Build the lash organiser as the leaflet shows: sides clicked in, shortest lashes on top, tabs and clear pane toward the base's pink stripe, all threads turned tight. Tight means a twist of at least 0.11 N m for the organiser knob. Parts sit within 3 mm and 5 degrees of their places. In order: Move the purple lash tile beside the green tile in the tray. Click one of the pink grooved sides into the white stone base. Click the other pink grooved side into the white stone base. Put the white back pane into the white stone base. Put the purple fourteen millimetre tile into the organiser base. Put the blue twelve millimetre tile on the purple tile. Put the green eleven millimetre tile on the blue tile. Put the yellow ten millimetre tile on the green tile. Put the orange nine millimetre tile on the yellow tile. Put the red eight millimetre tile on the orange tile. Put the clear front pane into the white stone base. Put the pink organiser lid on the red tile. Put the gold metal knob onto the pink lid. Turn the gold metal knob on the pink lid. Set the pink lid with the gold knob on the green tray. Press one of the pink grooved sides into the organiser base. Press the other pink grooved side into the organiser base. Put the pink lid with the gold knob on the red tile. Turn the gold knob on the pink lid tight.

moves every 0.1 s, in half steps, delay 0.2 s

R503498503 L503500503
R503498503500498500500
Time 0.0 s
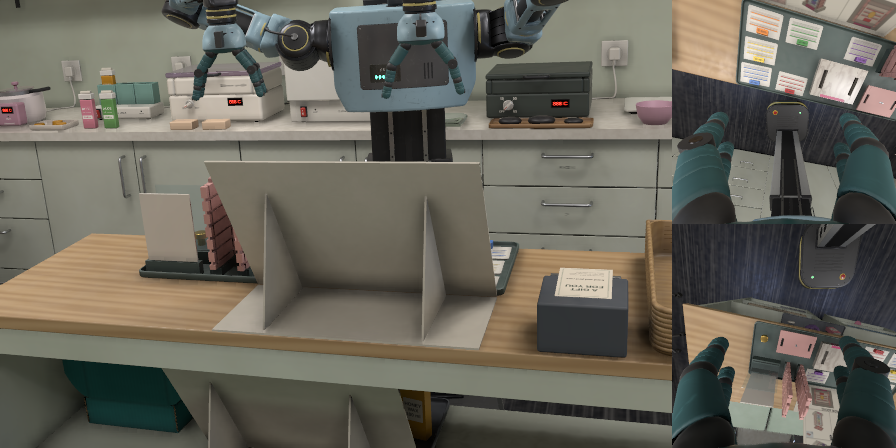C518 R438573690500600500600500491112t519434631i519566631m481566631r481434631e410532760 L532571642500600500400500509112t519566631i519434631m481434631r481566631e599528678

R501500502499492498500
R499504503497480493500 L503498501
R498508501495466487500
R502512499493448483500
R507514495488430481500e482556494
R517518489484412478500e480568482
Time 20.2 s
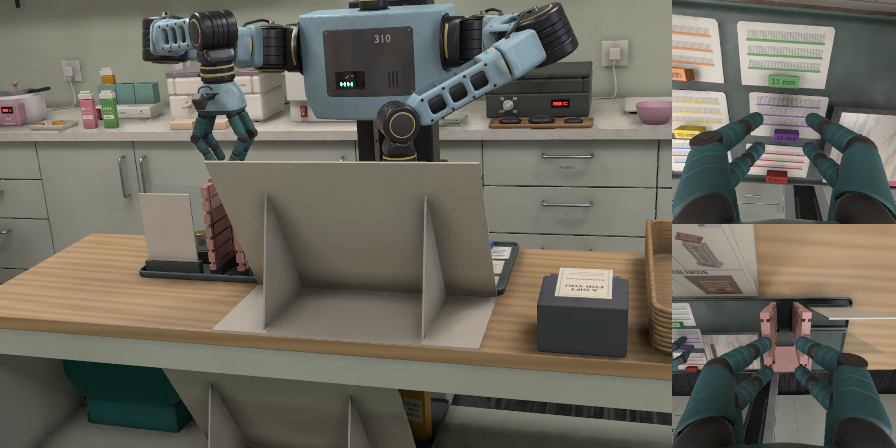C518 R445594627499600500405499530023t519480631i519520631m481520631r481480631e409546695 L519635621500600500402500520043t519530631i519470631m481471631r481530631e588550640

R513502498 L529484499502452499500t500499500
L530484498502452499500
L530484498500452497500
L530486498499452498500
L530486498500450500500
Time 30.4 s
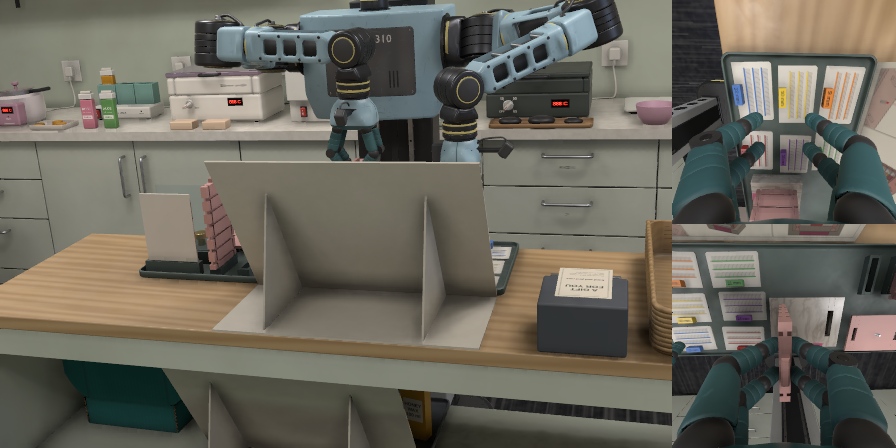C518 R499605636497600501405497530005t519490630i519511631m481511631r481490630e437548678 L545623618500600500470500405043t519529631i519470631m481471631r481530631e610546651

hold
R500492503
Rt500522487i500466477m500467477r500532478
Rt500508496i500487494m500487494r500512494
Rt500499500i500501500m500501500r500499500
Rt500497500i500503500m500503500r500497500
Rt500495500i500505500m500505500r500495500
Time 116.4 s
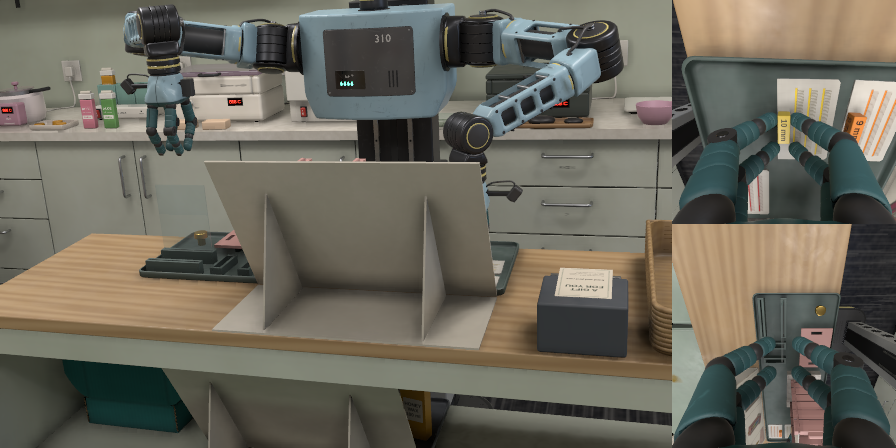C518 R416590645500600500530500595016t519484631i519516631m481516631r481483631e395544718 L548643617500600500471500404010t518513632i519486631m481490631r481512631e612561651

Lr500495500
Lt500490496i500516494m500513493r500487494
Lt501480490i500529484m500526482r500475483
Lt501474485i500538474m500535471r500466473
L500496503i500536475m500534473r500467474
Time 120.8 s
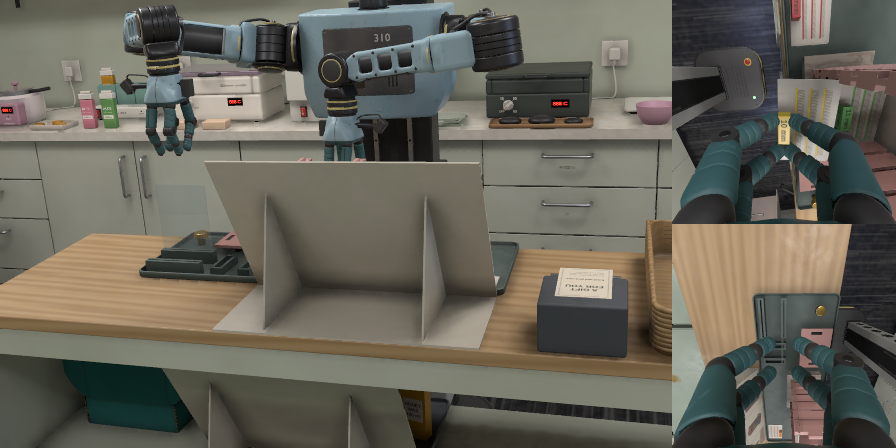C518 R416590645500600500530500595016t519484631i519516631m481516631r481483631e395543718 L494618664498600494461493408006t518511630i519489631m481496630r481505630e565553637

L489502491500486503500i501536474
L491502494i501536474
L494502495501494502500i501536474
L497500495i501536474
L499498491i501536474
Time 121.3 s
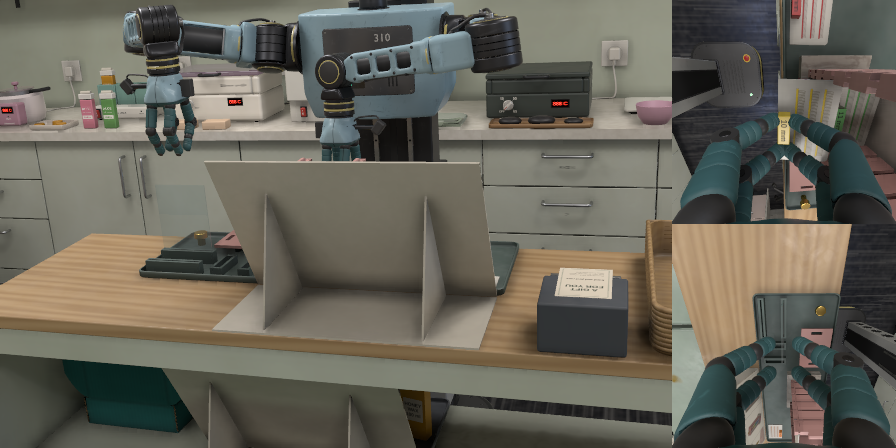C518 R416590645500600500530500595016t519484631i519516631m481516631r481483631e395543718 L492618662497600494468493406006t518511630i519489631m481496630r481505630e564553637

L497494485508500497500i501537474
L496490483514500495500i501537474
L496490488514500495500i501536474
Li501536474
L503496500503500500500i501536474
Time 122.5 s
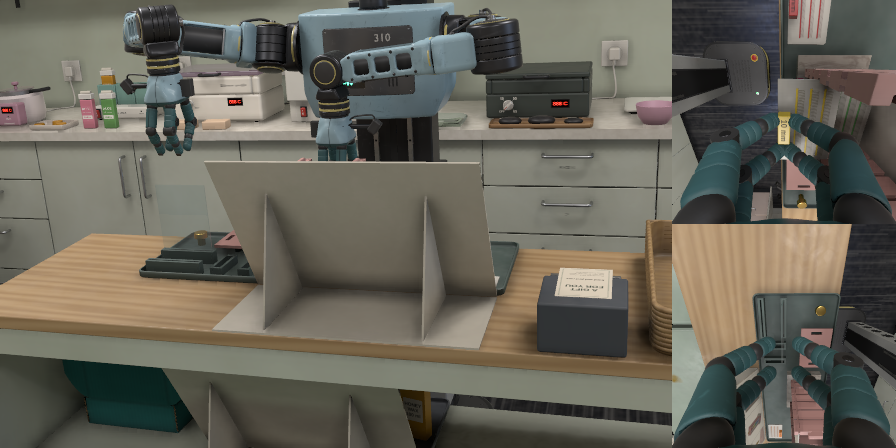C518 R416590645500600500530500595016t519484631i519516631m481516631r481483631e395543718 L491617659500600501468501405006t518511630i519489631m481496630r481505630e564554637

Li501536474
L500500500t500478488i501536474
L498498494503500498500i501536474
L495496486506498498500i501536473
L493496476506498498500i501536473
L491498467i501536473
L489500461i501536474
L488500459
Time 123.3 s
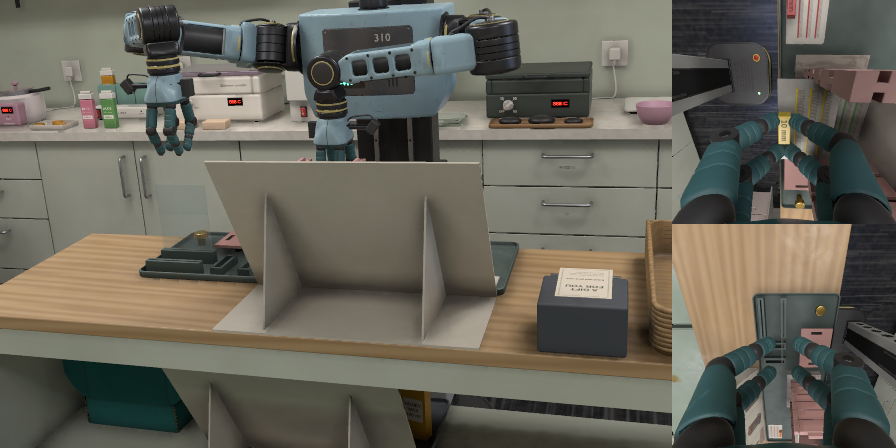C518 R416590645500600500530500595016t519484631i519516631m481516631r481483631e395543718 L489617656501600504469504405006t518511630i519489631m481496630r481505630e563554637

L489498461
L491498467
L493498473
L496498481
hold
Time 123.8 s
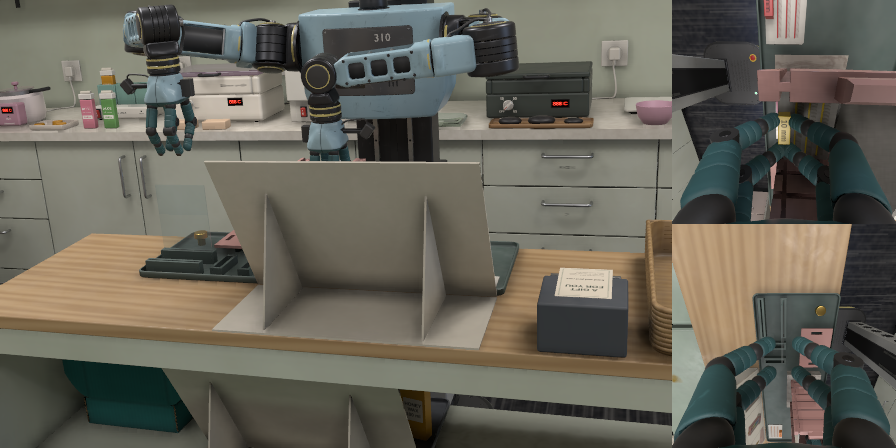C518 R416590645500600500530500595016t519484631i519516631m481516631r481483631e395543718 L487617648501600504469505405006t518511630i519489631m481496630r481505630e562555638

hold
L502500499
hold
hold
Lt500483492i501529482m500526482r500474483
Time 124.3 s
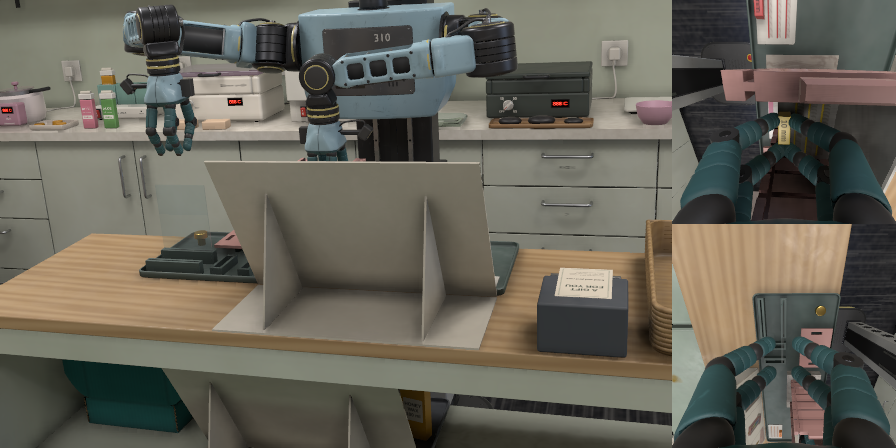C518 R416590645500600500530500595016t519484631i519516631m481516631r481483631e395543718 L486617646501600504469504405006t518511630i519489631m481496630r481505630e562555638

L502498503t500494497i500511495m500510495r500491495
Lt500501500i500499500m500499500r500501500
Lt500503500i500497500m500497500r500503500
Lt500504500i500495500m500495500r500504500
Lt500508500i500493500m500488500r500510500
Lr500510500
Lt501502500i500497500
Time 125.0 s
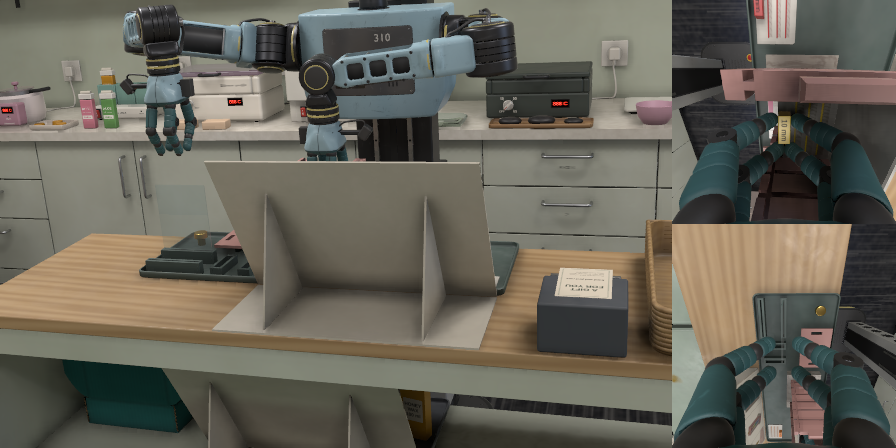C518 R416590645500600500530500595016t519484631i519516631m481516631r481483631e395543718 L486617646501600504469504405017t518517630i519484631m481490631r481511630e562555638

L504496502t501499501
L505484507496500501500m500498500r500502501
L507470517491500501500
L515468541
L524470561
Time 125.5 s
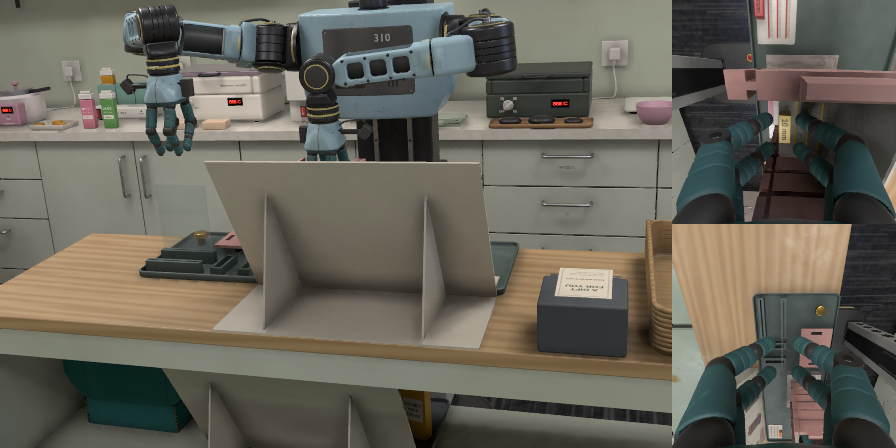C518 R416590645500600500530500595016t519484631i519516631m481516631r481483631e395543718 L487614647501600502469502405022t519519631i519481631m481482631r481519631e562553638

L529448555e517468503
L530418532
L535396494
L544394461
L564424432
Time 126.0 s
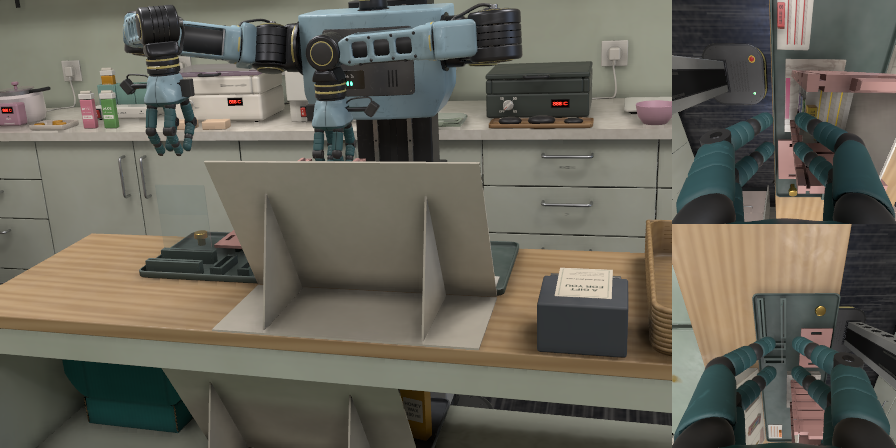C518 R416590645500600500530500595016t519484631i519516631m481516631r481483631e395544718 L491603655500600499469499405022t519519631i519481631m481481631r481519631e567546638

L583462414
L597498406500500500500
L604518404
L605528406
L605534406
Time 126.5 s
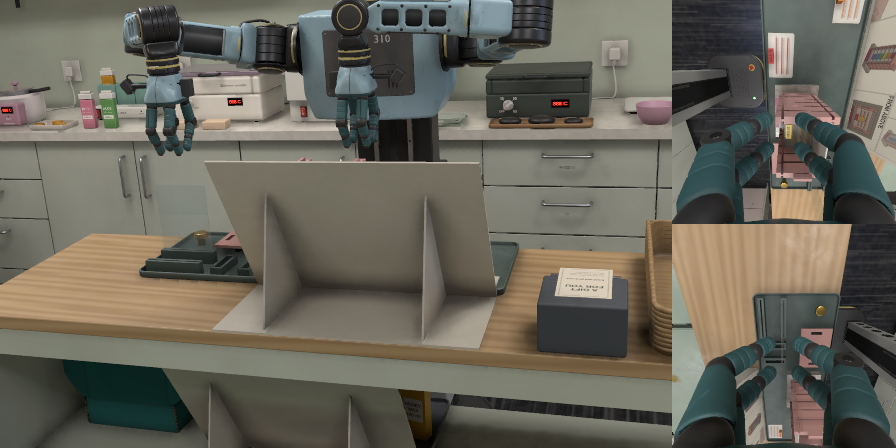C518 R416590645500600500530500595016t519484631i519516631m481516631r481483631e395544718 L506593639499600500469500405022t519519631i519481631m481481631r481519631e585546640

L600544406
L594558408
L586574414
L578588420
L568600427e521532509
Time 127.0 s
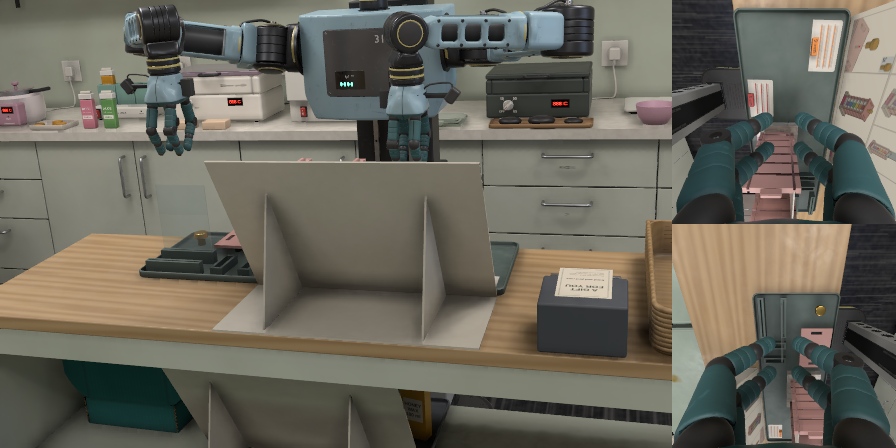C518 R416590645500600500530500595016t519484631i519516631m481516631r481483631e395544718 L527602619499600500469500405022t519519631i519481631m481481631r481519631e600553644

L558608434
L548606444
L539596455
L532578465
L523558474
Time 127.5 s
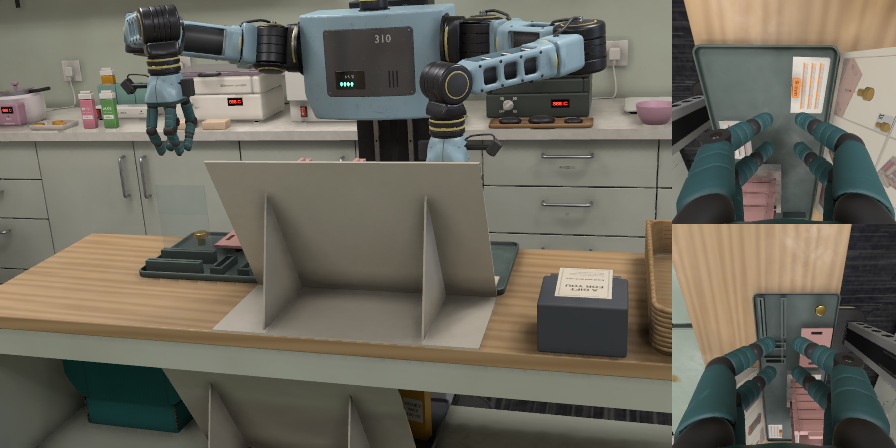C518 R416590645500600500530500595016t519484631i519516631m481516631r481483631e395544718 L540623604500600501469501405022t519519631i519481631m481481631r481519631e603560645

L514534485
L508516494
hold
hold
hold
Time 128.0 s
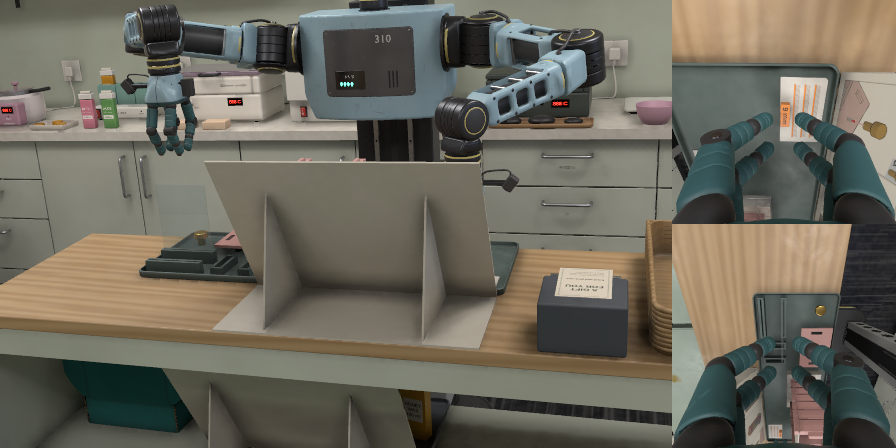C518 R416590645500600500530500595016t519484631i519516631m481516631r481483631e395544718 L543633599500600500469500405022t519519631i519481631m481481631r481519631e603563645

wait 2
L500514503
L498530501500502500500
L497542502
L497544502500502500500
L498536501
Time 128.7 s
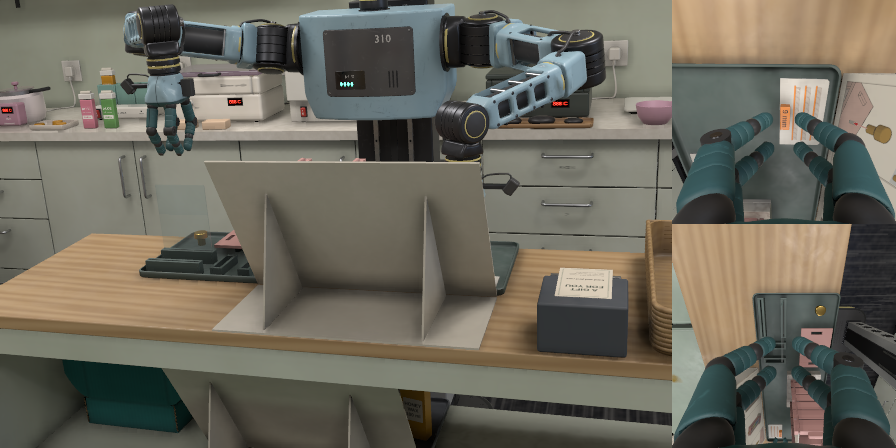C518 R416590645500600500530500595016t519484631i519516631m481516631r481483631e395544718 L543636599500600500468500405022t519519631i519481631m481481631r481519631e602564645

L500528503
hold
L501506502
hold
L501500502
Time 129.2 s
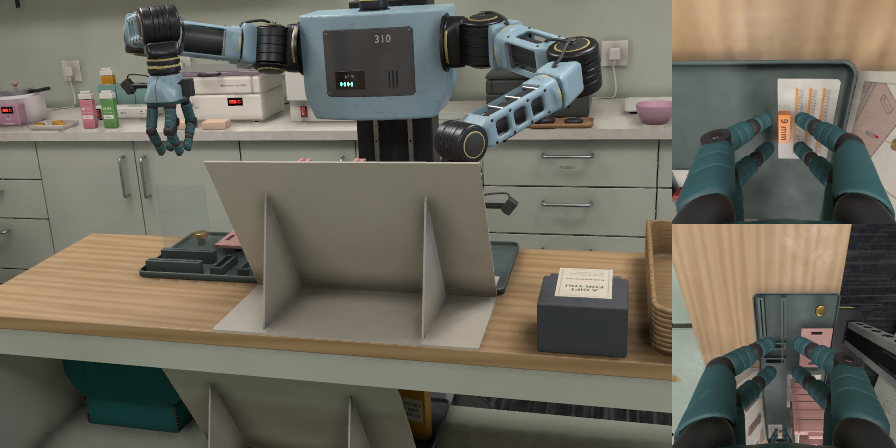C518 R416590645500600500530500595016t519484631i519516631m481516631r481483631e395544718 L543643599500600500468500405022t519519631i519481631m481481631r481519631e601567645

hold
Lt500495500i500505500m500504500r500495500
hold
Lt500495500m500504500r500494500
Lt500495500i500505500m500504500r500494500
Lt500495500i500505500m500504500r500494500
Lt500499500m500504500r500494500
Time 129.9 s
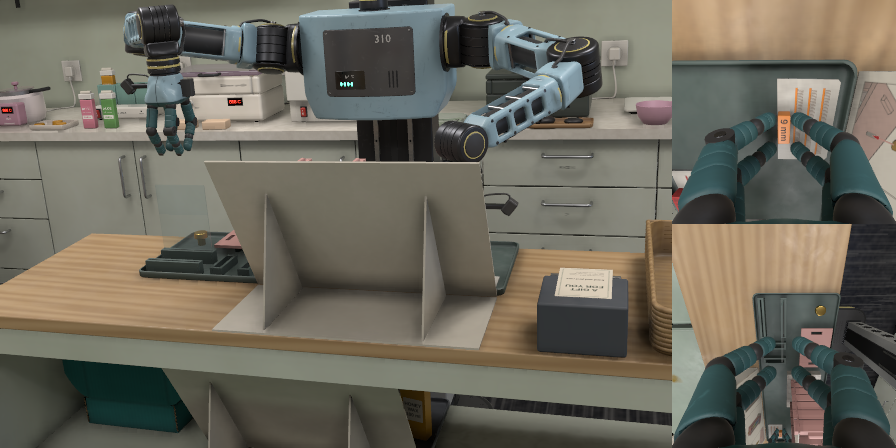C518 R416590645500600500530500595016t519484631i519516631m481516631r481483631e395544718 L543643599500600500468500405013t519514631i519485631m481485631r481514631e601567645

Li500499500m500504501r500494500
Lm500504500r500494499
Lm500505500
Lm500506500r500498500
Lt500495498i500508497m500507497r500494497
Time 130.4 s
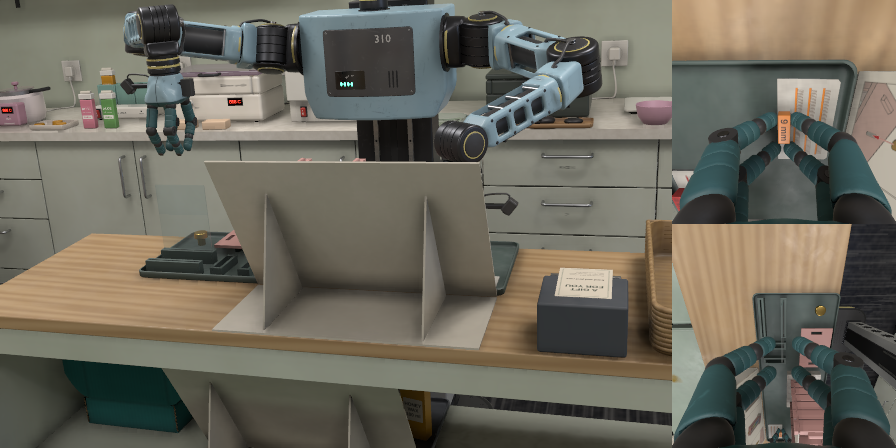C518 R416590645500600500530500595016t519484631i519516631m481516631r481483631e395544718 L543643599500600500468500405011t519513631i519486631m481490631r481506631e601567645

Lt500485493i500523489m500520488r500480488
Lt500477487i500534479m500531477r500468477
Lt500475485i500536476m500534474r500466473
L500496503t500476486m500533475r500466474
L498480511
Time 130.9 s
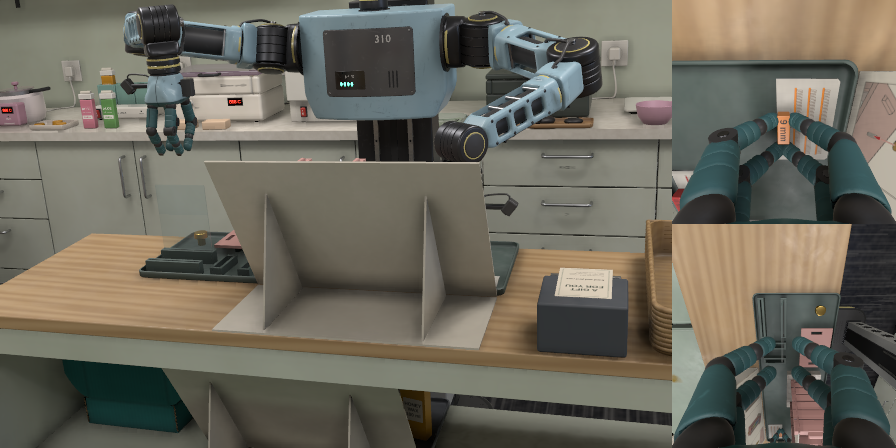C518 R416590645500600500530500595016t519484631i519516631m481516631r481483631e395544718 L543643599500600500468500405007t519511630i519488630m481494630r481504630e601567645

L493462525t500477487
L485454555498502501500
L476458583
L467462609497504500500e524484513
L464462622497504500500e516482508
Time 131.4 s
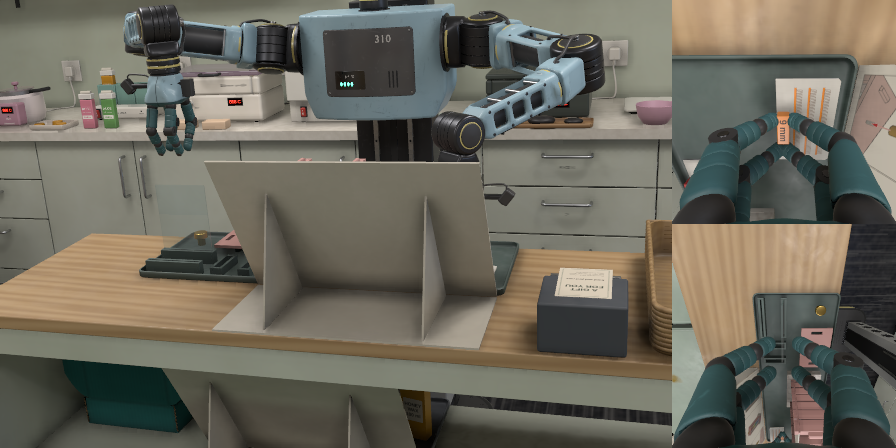C518 R416590645500600500530500595016t519484631i519516631m481516631r481483631e395544718 L541637605500600499468499405006t519510630i519488631m481494630r481504630e605564646

L462464630e508484504
L462464633498504501500
L462464633
L461462631498504501500
L458464631
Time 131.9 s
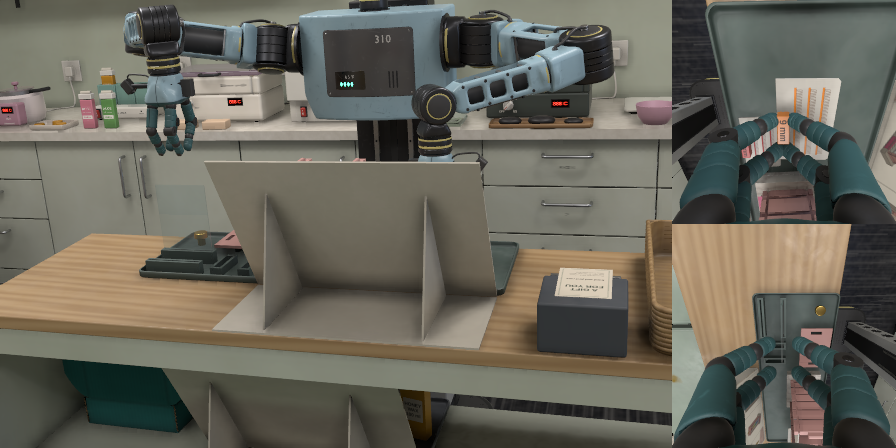C518 R416590645500600500530500595016t519484631i519516631m481516631r481483631e395544718 L533629631500600496465496406006t519510630i519488631m481494630r481504630e607561648

L451464628500504500500
L437462619500504500500
L421462606498504501500e386486454
L403462589498504501500e367482458
L392464572e350480469
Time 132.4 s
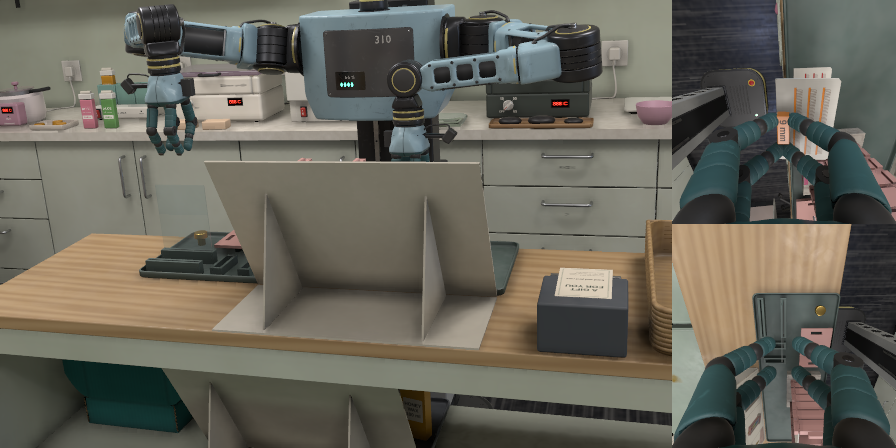C518 R416590645500600500530500595016t519484631i519516631m481516631r481483631e395544718 L522621658499600494463494407006t519510630i519488631m481494630r481504630e594560641

L391468558498502501500
L398470543498502501500
L419476521
L443482499500502503500
L469490490
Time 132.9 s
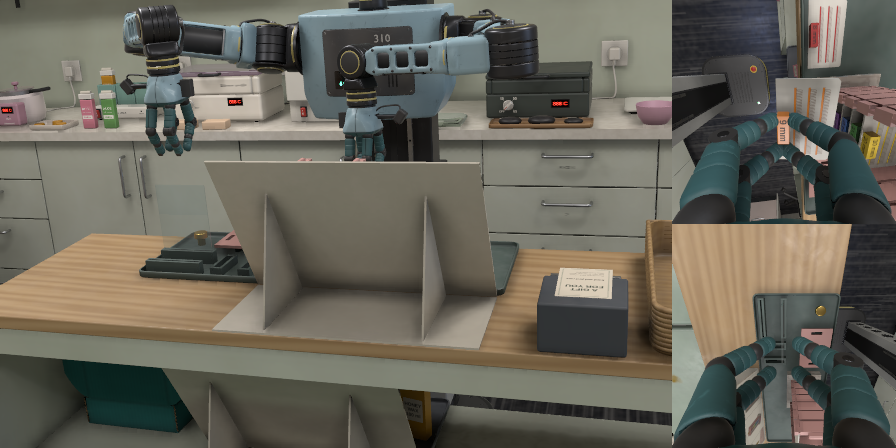C518 R415590645500600500530500595016t519484631i519516631m481516631r481483631e395544718 L499614671500600492461493408006t519510630i519488631m481494630r481504630e565556637

hold
hold
Lt499478488i500536475
hold
hold
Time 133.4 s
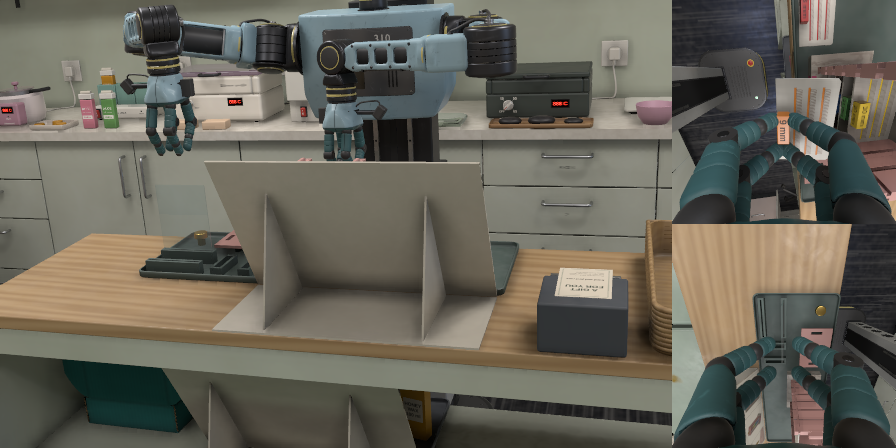C518 R416590645500600500530500595016t519484631i519516631m481516631r481483631e395544718 L494613670499600492461492408006t519510630i519488630m481494630r481504630e562555637

hold
hold
L501498492500502503500
L500498483
L498496477500502503500
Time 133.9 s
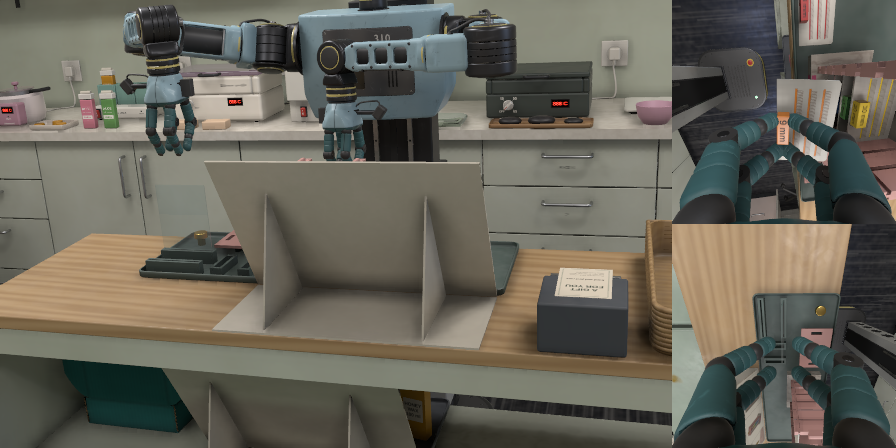C518 R416590645500600500530500595016t519484631i519516631m481516631r481483631e395544718 L494613669498600492460492409006t518510630i519488630m481494630r481504630e563555637

L498496477
L502498482
L506498488
L506498491500496500500
L500498490500492500500
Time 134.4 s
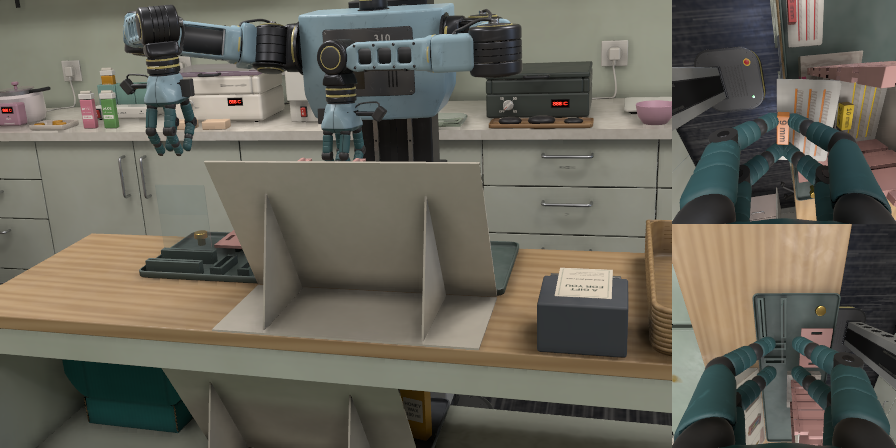C518 R416590645500600500530500595016t519484631i519516631m481516631r481483631e395544718 L494612665497600492460492409006t518510630i519488630m481494630r481504630e565555637

L493500490500488503500
L490502493500486503500
L491502494
L495502496
L497500495
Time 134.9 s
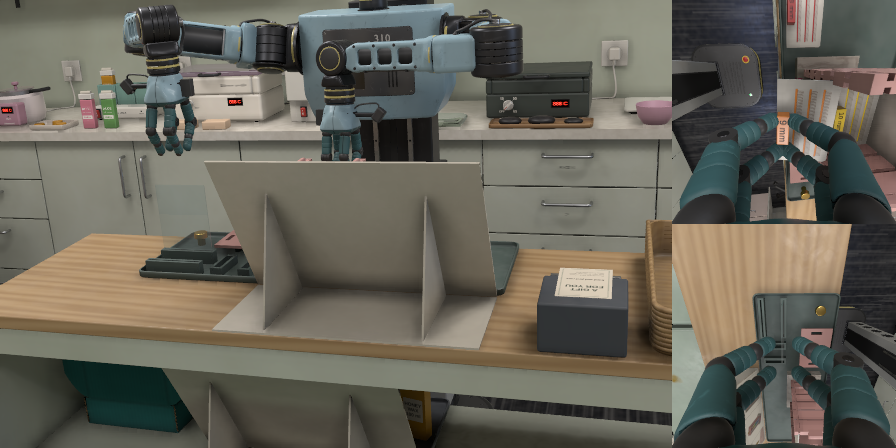C518 R416590645500600500530500595016t519484631i519516631m481516631r481483631e395544718 L492613662497600492467492406006t518510630i519488630m481494630r481504630e565556637

L497498492
L495494486509500499500
L496490483517500496500
L498490487
hold
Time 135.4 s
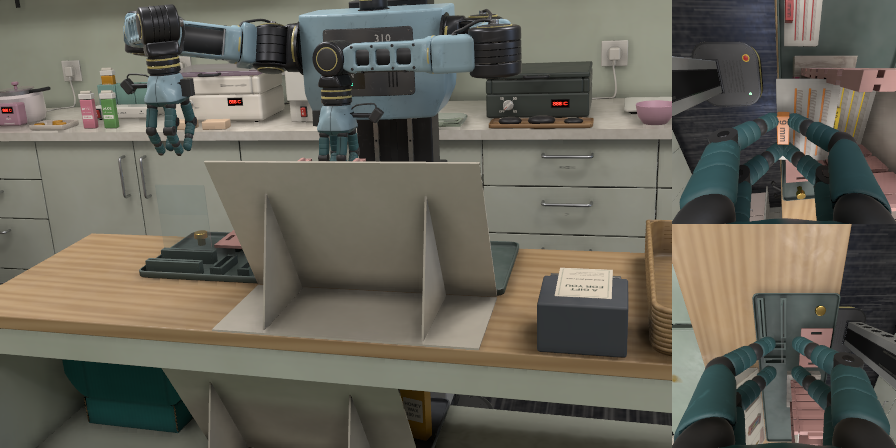C518 R416590645500600500530500595016t519484631i519516631m481516631r481483631e395544718 L491612660498600496467496406006t518510630i519488630m481494630r481504630e564556637

hold
L501498502500500500500
hold
hold
hold
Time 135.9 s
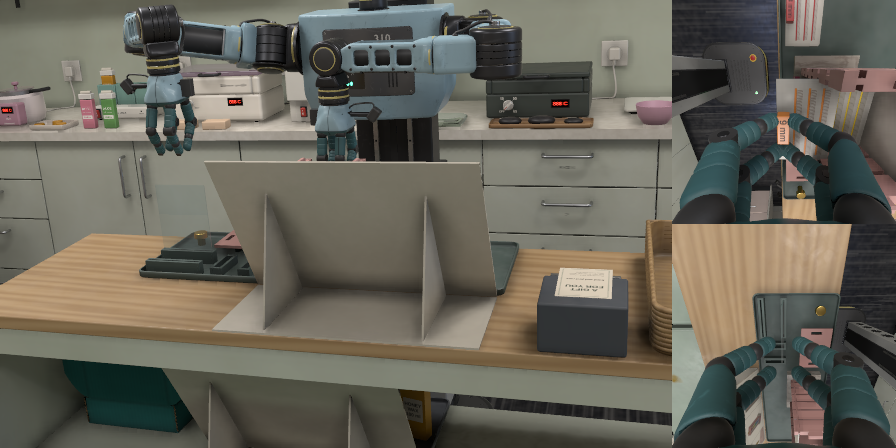C518 R416590645500600500530500595016t519484631i519516631m481516631r481483631e395544718 L491611659499600500467499405006t518510630i519488630m481494630r481504630e564556637

L499498496503498498500i499537474
L496496488505498497500
L493496476
L491498467502498499500
L489498461
L488500459
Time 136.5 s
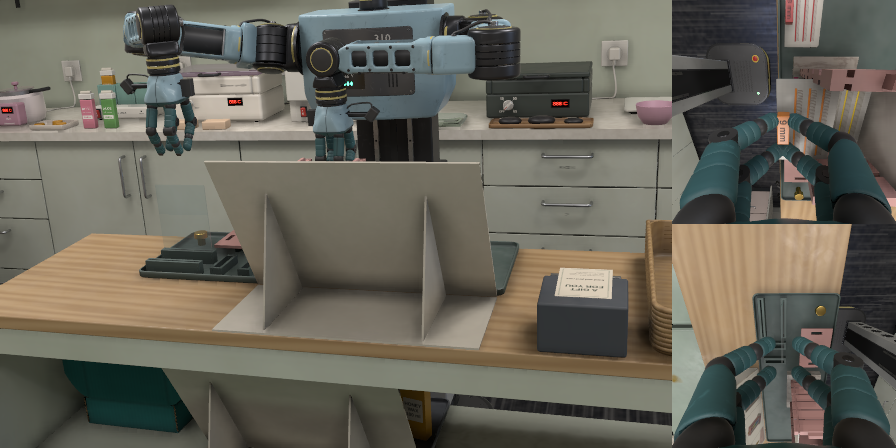C518 R416590645500600500530500595016t519484631i519516631m481516631r481483631e395544718 L489611656501600502469502405006t518510630i519488630m481494630r481504630e564557637

L489498461
L491500467
L493498473
L496500481
L497498490
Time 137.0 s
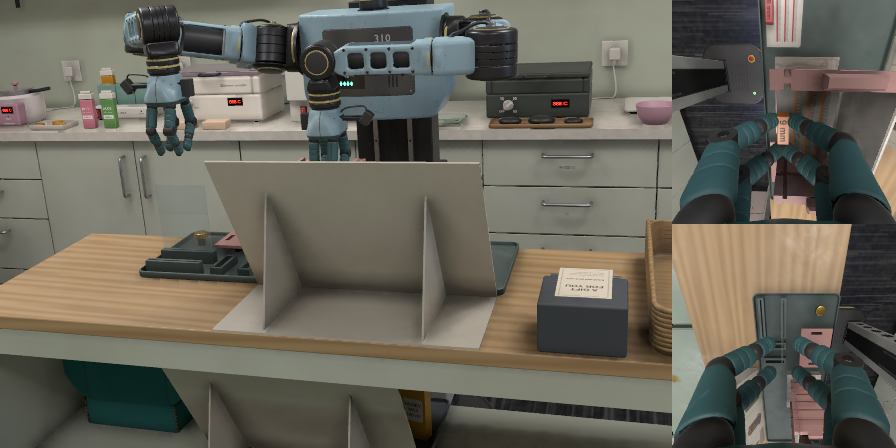C518 R416590645500600500530500595016t519484631i519516631m481516631r481483631e395544718 L487611648501600502469502405006t518510630i519488630m481494630r481504630e562557637

hold
Lt501478489i499537474
Li499537474
Li499537474
L503500500t500483492i499529482m500526483r500474482
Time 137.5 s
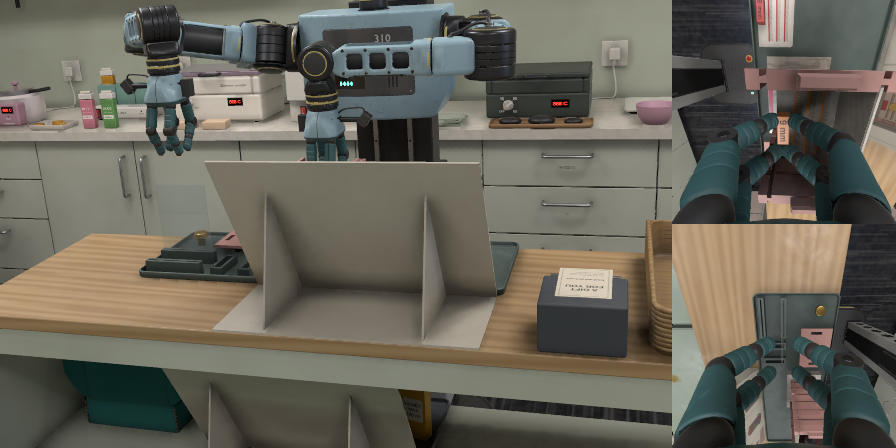C518 R416590645500600500530500595016t519484631i519516631m481516631r481483631e395544718 L486611646501600502469502405006t519511630i519488630m481494630r481504630e562557637

Lt500494497i500511495m500509495r500490495
Lt500501500i500499500m500499500r500501500
Lt500503500i500497500m500497500r500503500
Lt500505500i500495500m500496500r500505500
Lt500508500i500492500m500491500r500512500
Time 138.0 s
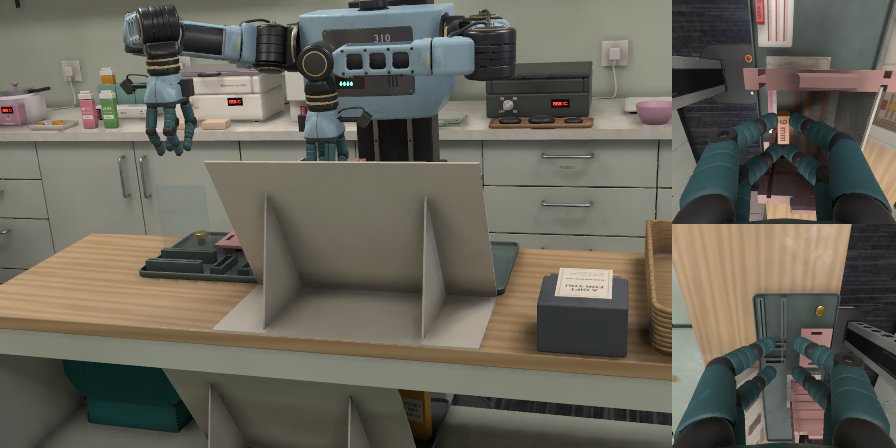C518 R416590645500600500530500595016t519484631i519516631m481516631r481483631e395544718 L486611646501600502469502405010t519512630i519486631m481492631r481505630e562557637

Lt499509500m500491500r500512500
Lt499507501i500498500r500510501
L502496503t499505501m500496500r500508501
L505484507498500501500t500499501r500505501
L507472513497500502500t500496499i500507498m500506498r500494498
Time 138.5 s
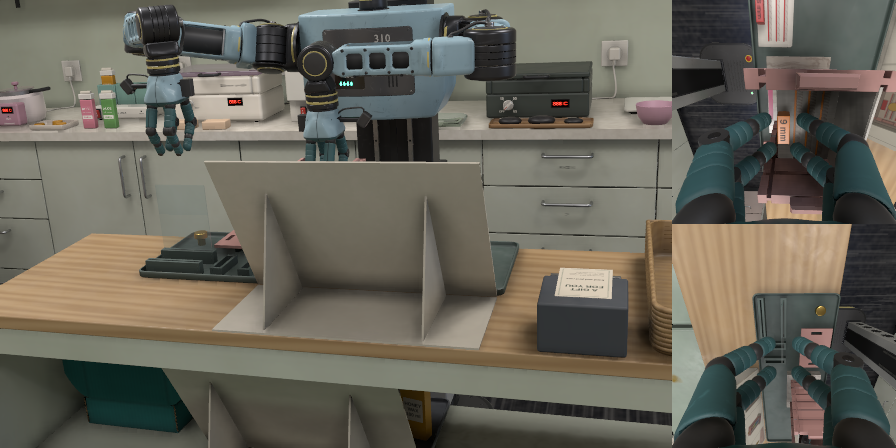C518 R416590645500600500530500595016t519484631i519516631m481516631r481483631e395544718 L486611646501600502469502405026t518522631i519480631m481482631r481518631e562557637

L513470532t500490497i500514495m500515495r500484494
L522480555t500499500i500499500m500499500r500499500
L536488578t500501501i500496502m500494502r500505502
L553492588
L575496584
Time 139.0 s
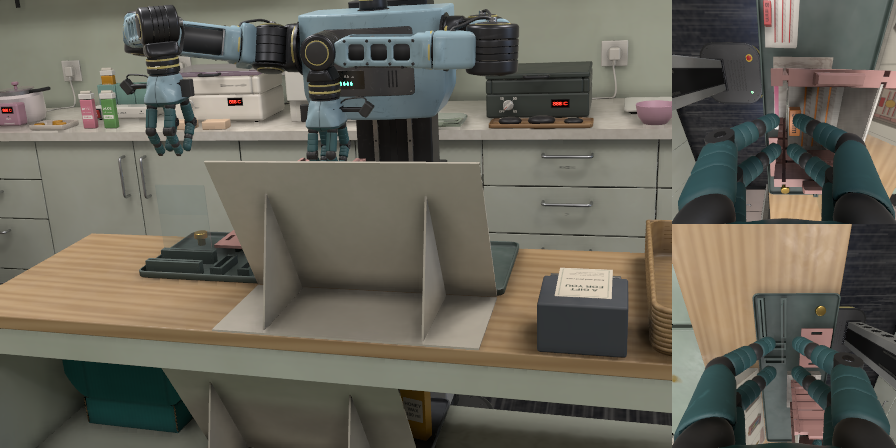C518 R416590645500600500530500595016t519484631i519516631m481516631r481483631e395544718 L488606652500600500469500405014t518517630i519487629m481488629r481512629e564554637

L596502569
L611514531i500499500
L615526496
L608546465
L593562448
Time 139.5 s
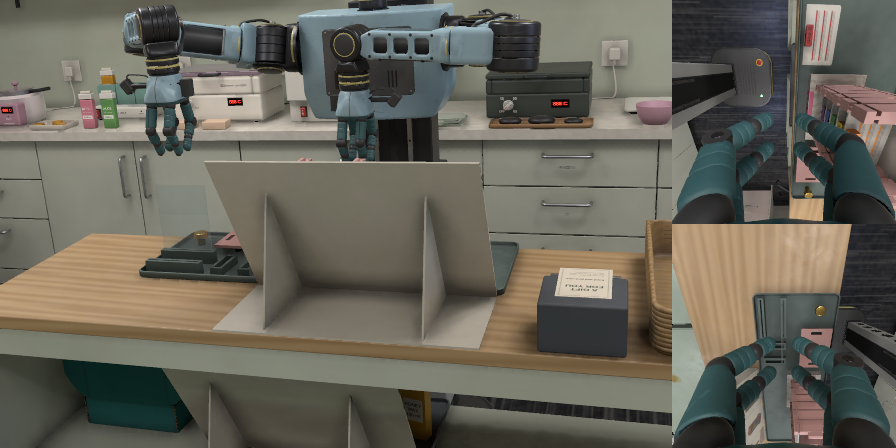C518 R416590645500600500530500595016t519484631i519516631m481516631r481483631e395544718 L508608665499600500469499405022t518519631i519481631m481481631r481519631e580555638

L571578437500502497500
L550586435
L533584440
L525576445e524524513
L520562456e516514508
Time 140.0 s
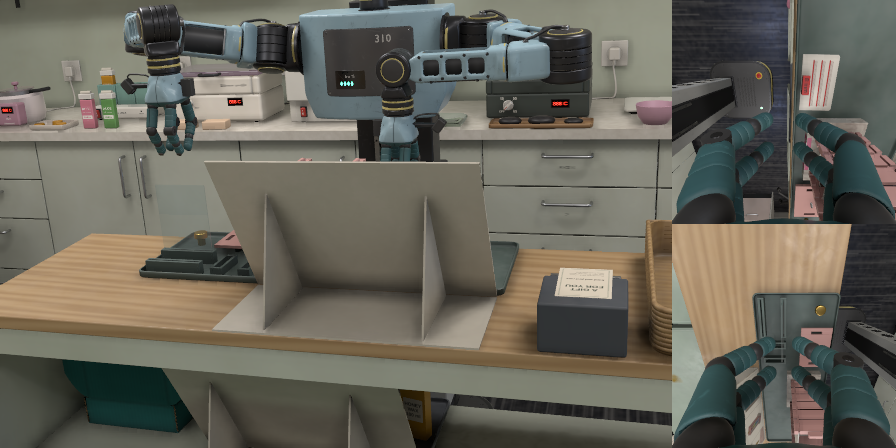C518 R416590645500600500530500595016t519484631i519516631m481516631r481483631e395544718 L522622653500600501468501405022t518519631i519481631m481481631r481519631e599563643

L516546467
L510528480
L504512492
hold
hold
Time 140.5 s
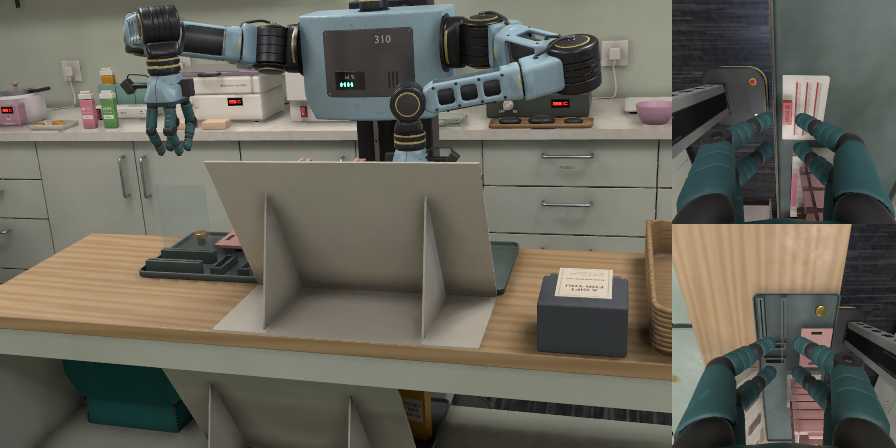C518 R416590645500600500530500595016t519484631i519516631m481516631r481483631e395544718 L526633645500600501468501405022t518519631i519481631m481481631r481519631e601565645

hold
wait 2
L500512500
L500524497
L499534496
L499534496
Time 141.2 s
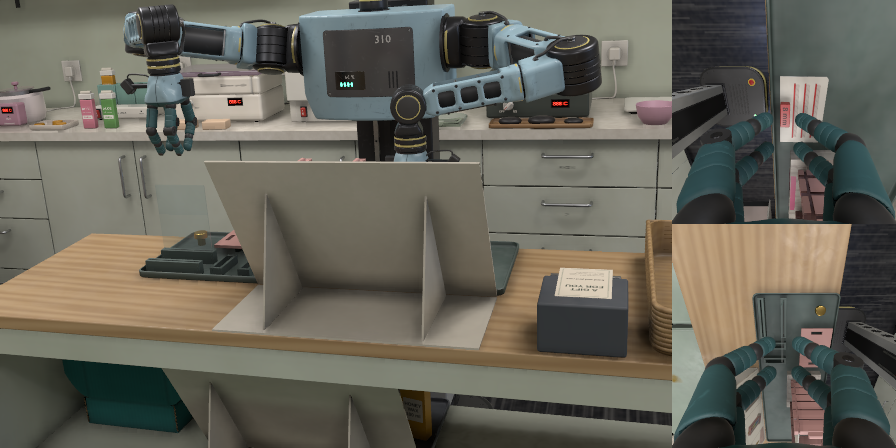C518 R416590645500600500530500595016t519484631i519516631m481516631r481483631e395544718 L525635645500600500468500405022t518519631i519481631m481481631r481519631e601566644

L500528497498502501500
L500520500
L499510496
L496504491
L495500486
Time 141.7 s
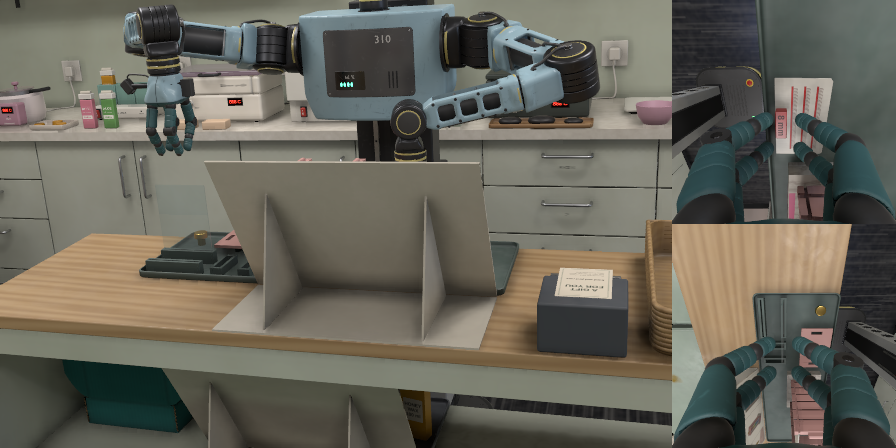C518 R416590645500600500530500595016t519484631i519516631m481516631r481483631e395544718 L525641644500600500467500405022t518519631i519481631m481481631r481519631e600569644

L496500483
L496502488
L498504494
L501510502
L503512505
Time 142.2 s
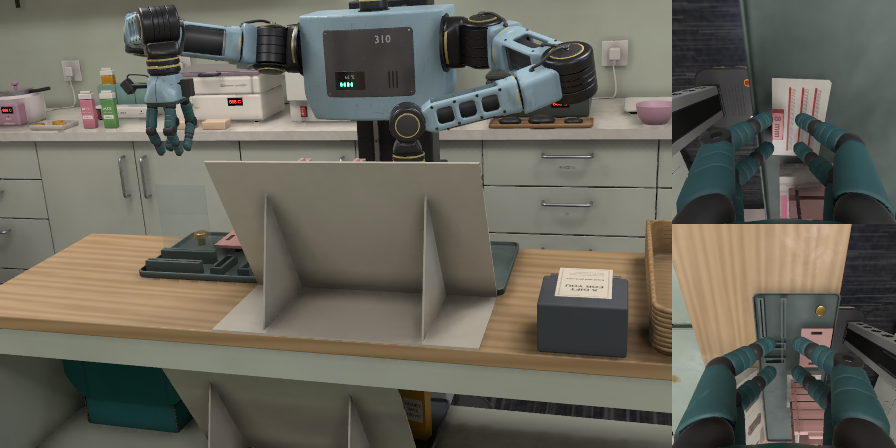C518 R416590645500600500530500595016t519484631i519516631m481516631r481483631e395544718 L524641641500600500467500405023t518519631i519480631m481481631r481519631e598569644

L503510505
hold
hold
hold
Lt500495500i500505500m500505500r500495500
hold
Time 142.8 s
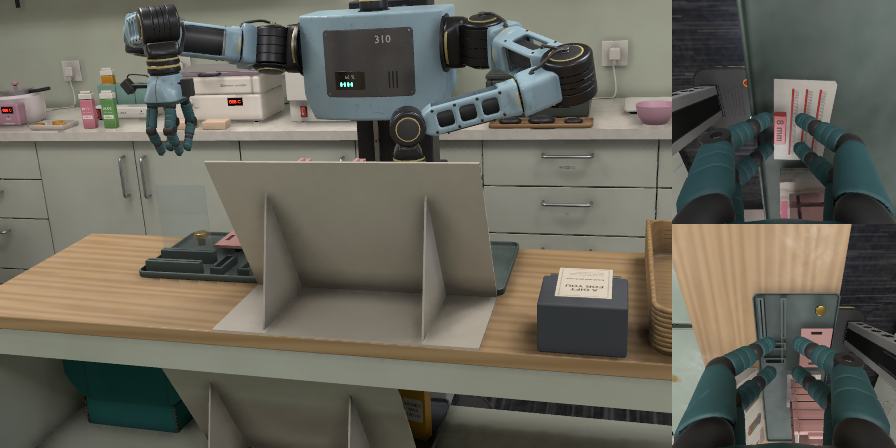C518 R416590645500600500530500595016t519484631i519516631m481516631r481483631e395544718 L524643641500600500467500405022t518519631i519481631m481481631r481519631e599570644

Li500505500m500505500r500494500
Lt500495500i500500499m500505500r500494500
Lt500495500i500499500m500505500r500494500
Lt500495500m500505500r500494500
Lt500495500m500505500r500494500
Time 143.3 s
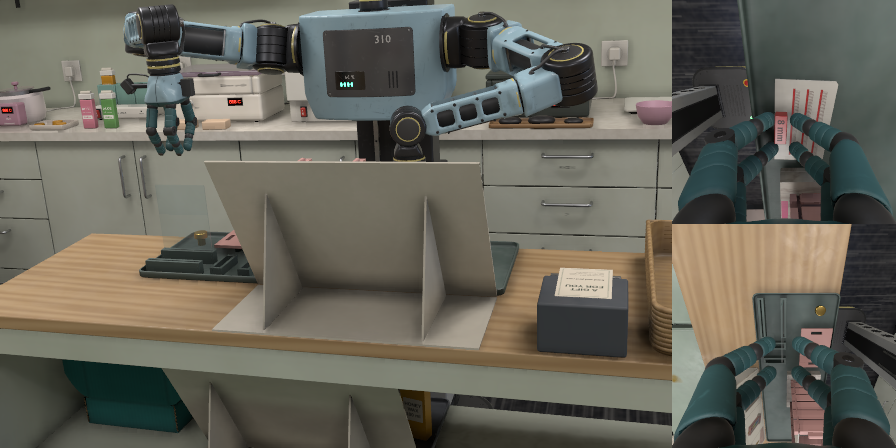C518 R416590645500600500530500595016t519484631i519516631m481516631r481483631e395544718 L524643641500600500467500405013t518512631i519483631m481488631r481512631e599570644

Lt500495500m500503500r500494500
Lt500496498i500508497m500507497r500494497
Lt500495497i500510497m500509496r500493496
L502490506t500494497i500512496m500511495r500493496
L503468510t500493497i500512496m500510496r500492496
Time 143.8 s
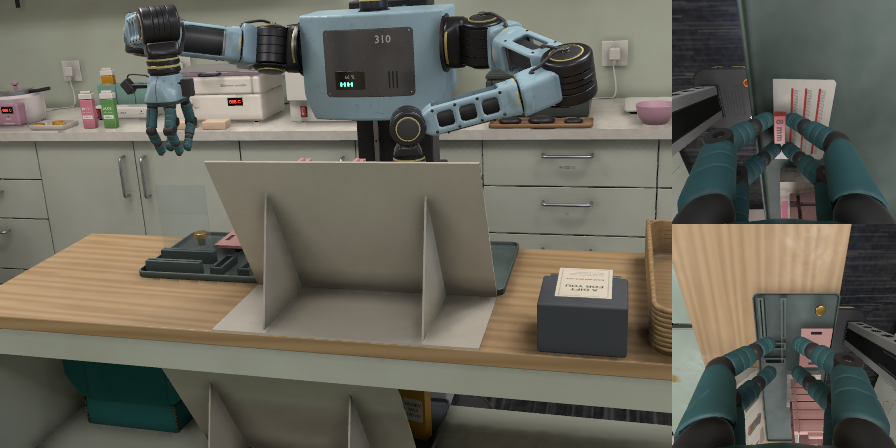C518 R416590645500600500530500595016t519484631i519516631m481516631r481483631e395544718 L524643641500600500467500406009t518508631i519483631m481492631r481505630e599570644

L507444527498500501500t500492497i500513496m500511496r500491496
L513430550498502501500t500491496i500514495m500512495r500490495
L512420572496504501500t500490496i500515495m500513494r500489495
L502412589496504501500i500516494m500514493r500487494
L475412589494504499500t500489495i500518493m500515492r500486493e459466477
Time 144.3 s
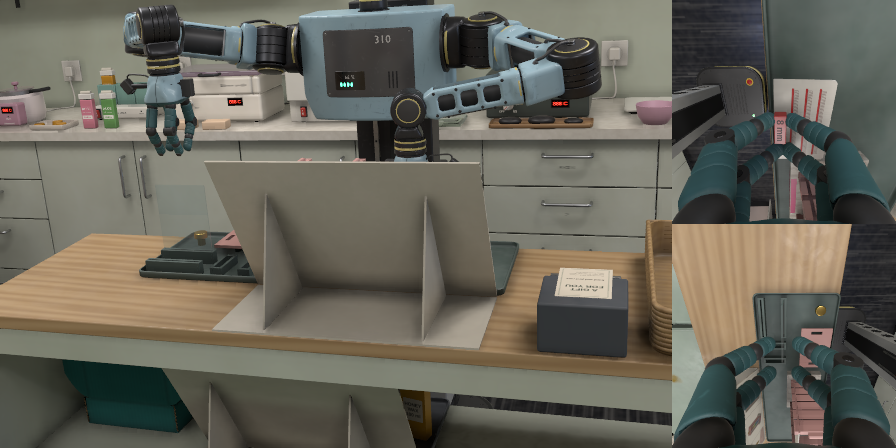C518 R416590645500600500530500595016t519484631i519516631m481516631r481483631e395544718 L526632648499600498467498406008t518508631i519484631m481493630r481505630e602566645

L442420581496506498500t500488495i500519492m500516492r500485492e413464461
L411430568496506498500t500488494i500520491m500517491r500484491
L394438561497506500500t500487494i500521491m500518490r500483491
L389444555497504502500t500486494i500523490m500519490r500482490
L397450549497504502500t500486493i500524489m500520489r500481489
